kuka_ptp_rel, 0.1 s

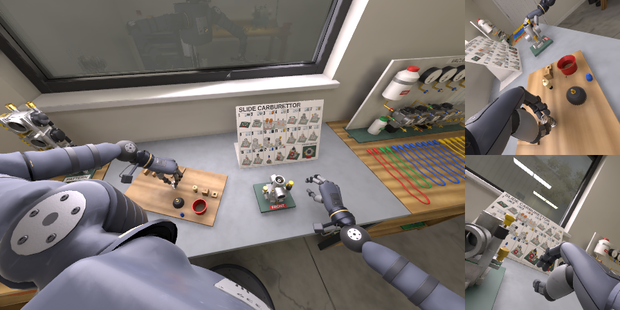R joints 46 43 -85 99 -61 -25 129, 566 -48 73, 50 51 -70, 63 34 70, 23, tips 15 28 124, 24 66 125, 6 66 126, -10 40 66, -21 39 60. L joints 94 112 -126 110 118 -41 -74, 285 457 52, 0 0 -100, -66 75 0, 12, tips 14 -31 125, 25 -58 126, 6 -59 125, -10 -40 64, -21 -39 57. Torso joints 723. Base. Head 32 48. Camera 117 42 632, 56 36 -74, 54 -84 0

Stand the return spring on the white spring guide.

L: GRIP(0.0)
L: SET_little({little_x -0.1, little_y -1.0, little_z -0.2})
